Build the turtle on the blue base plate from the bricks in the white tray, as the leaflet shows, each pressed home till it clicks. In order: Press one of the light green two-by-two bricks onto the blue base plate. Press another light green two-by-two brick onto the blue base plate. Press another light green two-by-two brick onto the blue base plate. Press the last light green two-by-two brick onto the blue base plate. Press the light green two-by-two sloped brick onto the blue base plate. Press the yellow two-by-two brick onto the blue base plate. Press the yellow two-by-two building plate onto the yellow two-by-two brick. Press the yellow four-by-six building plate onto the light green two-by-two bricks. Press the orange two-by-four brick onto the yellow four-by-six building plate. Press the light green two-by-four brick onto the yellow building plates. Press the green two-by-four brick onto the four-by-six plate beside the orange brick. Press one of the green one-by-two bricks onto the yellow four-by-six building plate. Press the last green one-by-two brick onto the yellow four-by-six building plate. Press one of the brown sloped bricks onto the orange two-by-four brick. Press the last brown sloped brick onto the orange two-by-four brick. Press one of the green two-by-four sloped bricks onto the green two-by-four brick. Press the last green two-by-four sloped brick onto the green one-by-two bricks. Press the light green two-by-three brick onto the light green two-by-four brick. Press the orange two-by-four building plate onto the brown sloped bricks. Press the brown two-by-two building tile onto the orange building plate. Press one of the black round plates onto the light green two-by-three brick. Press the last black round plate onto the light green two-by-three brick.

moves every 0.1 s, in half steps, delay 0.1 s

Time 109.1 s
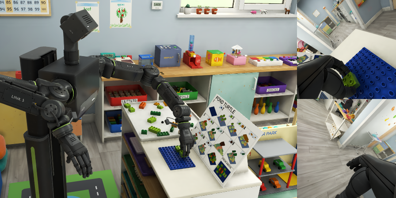C523 R448654473499600500580501440081t513490603i518589604m503590605r489590602l476588586e357592498 L552713593501600500473500596027t513481605i520442605m506442605r491464547l482465543e506643671

L500506500499502503500t501483495i499507498m499508497
L502510499t502479494i499509498m499510496
L502512499
L500508500501500502500t502475492i499512497m500512495
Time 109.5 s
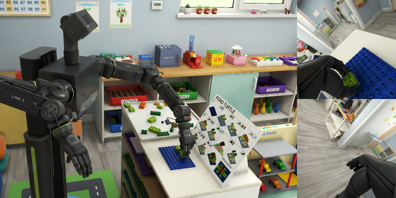C523 R448654473499600500580501440081t513490603i518589604m503590605r489590602l476588586e357592498 L552714593500600500474500596026t513481605i520441605m505442605r491464547l482465543e506644670

L498506501t502474491m500513495
L499506503
L499508503t502475492m499512496
hold
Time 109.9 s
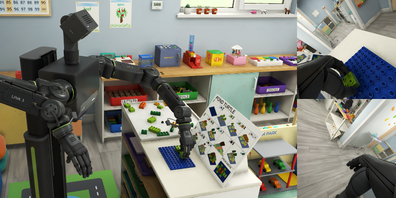C523 R448654473499600500580501440081t513490603i518589604m503590605r489590602l476588586e357592498 L553715592499600500474500596026t513480605i520442605m506442605r491464547l482465543e506645670

Lt502478493i499511497m499511496
L498504501t502481495i499509498m499509497
Lt501483495i499508498m500508497
Lt501484496
Lt501485496i499507498
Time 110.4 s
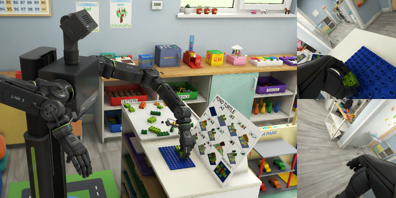C523 R448654473499600500580501440081t513490603i518589604m503590605r489590602l476588586e357592498 L552715592499600500474500596026t513481605i520442605m506442605r491464547l482465543e506645670

Lt502482495i499509498m499509497
L498506501t502476493i499511497m499512496
L499510503t503473491i498513497m499513495
L499512503t503471490i498513496m499514495
L499516503t503472490
L498518501m499513495
L500520500
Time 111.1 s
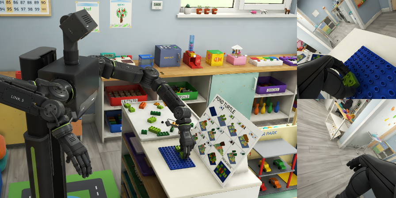C523 R448654473500600500580500440081t513490603i518589604m503590605r489590602l476588586e357592498 L552716592499600500474500596026t513481604i519442605m505442605r491464547l482465543e506646669

L501518502t503474491i499512497
L499518503t502475492i499511497m500511496
L499512503
L499504503t503473491m500512496
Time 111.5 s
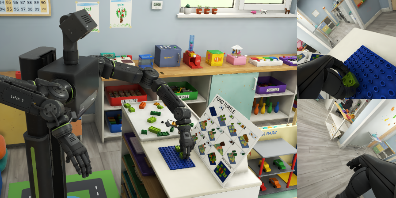C523 R448654473500600500580500440081t513490603i518589604m503590605r489590602l476588586e357592498 L552717592499600500474500596026t513481604i519443605m505443604r491464547l482465543e506646669

L499500503t503472490i499512497e502488504
L499500503
hold
Lt502474492i499512497
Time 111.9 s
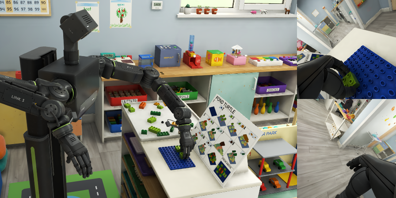C523 R448654473499600500580501440081t513490603i518589604m503590605r489590602l476588586e357592498 L553716592499600500474500596026t513481604i520442605m506442604r491464547l482465543e506645669

Lt502476493i499511497m499511496
Lt502479494i499510498m499509497
Lt501485496i499507498m499506498
Lt500495499i500502499m500502499
Lt500501500i500499500m501500500
Lt500501500i500499500m501499500
Lt500501500i500498500m500499500
Lt500502500i500498500m500498500
Lt500506500i500495500m500494500r500501501l500500501
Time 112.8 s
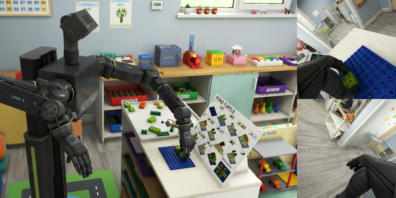C523 R448654473499600500580501440081t513490603i518589604m503590605r489590602l476588586e357592498 L553716593499600500474500596031t513483604i520439605m506440605r491464547l482465543e506645669

Lm500494500l500500502
Lt500503500m499496500r500502505l500502504
Lr500501504l501503504
Li500499500l501501504
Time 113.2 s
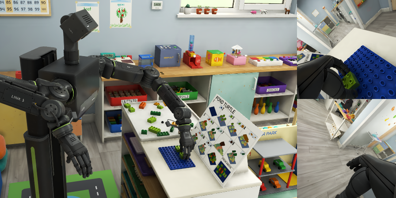C523 R448654473499600500580501440081t513490603i518589604m503590605r489590602l476588586e357592498 L553716593499600500474500596041t513488605i520435605m506434605r491466550l481466546e506645669

Lt500499500r500500502l501500503
hold
L500498500r500500502
L498496501
L498486501r500500502
